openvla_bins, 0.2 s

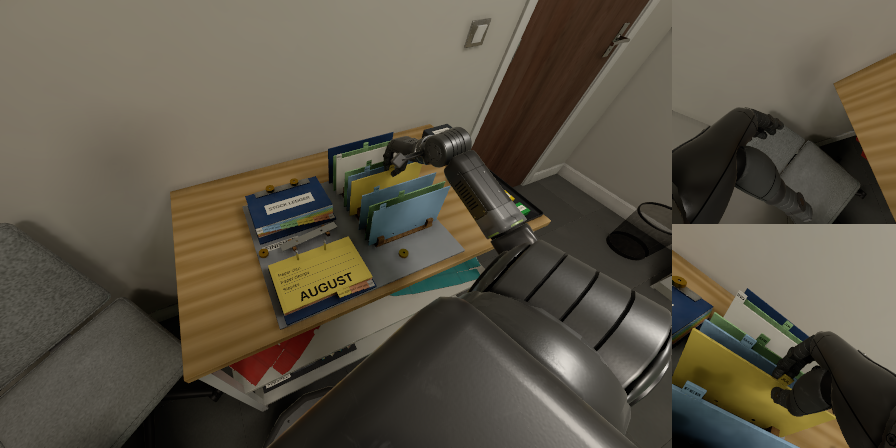R 161 -157 778, -10 45 89, -39 -84 38, 8, tips 15 35 125, 24 59 126, 6 58 125, -10 40 66, -22 39 60. L -465 -39 321, 0 64 77, 62 61 -50, 96, tips 15 12 123, 21 -106 124, 4 -106 125, -13 -107 122, -28 -104 102. Base. Head -38 50. Camera 663, 0 -64 -77

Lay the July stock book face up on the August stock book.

129 131 132 128 128 128 23 128 128 128 128 128 128 128 128 128 128 128 128 128 128 128 128 128 128 128 128 128 255 128 128 128 128 128 128 128 128 128 128 128 128 128 128 128 128 128 128 128 128
